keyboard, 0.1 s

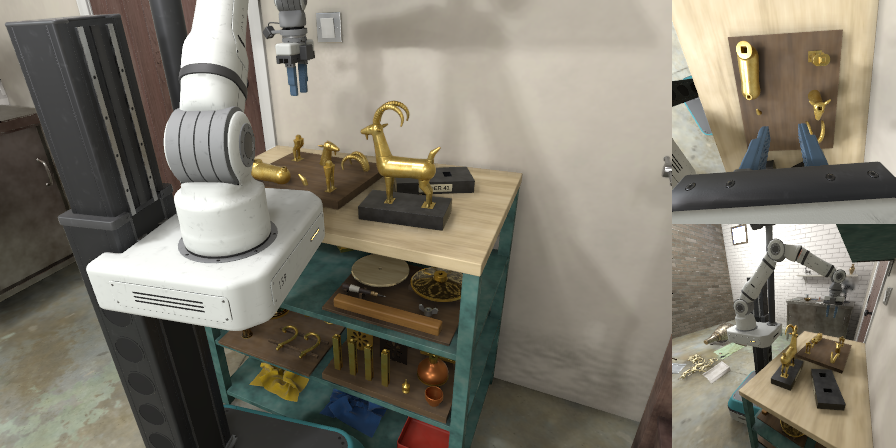R -114 235 1261, 0 100 -1, 51 1 86, 35. Base. Camera 497, -3 46 89, 100 6 0

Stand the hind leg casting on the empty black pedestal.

> a6 f5 w23
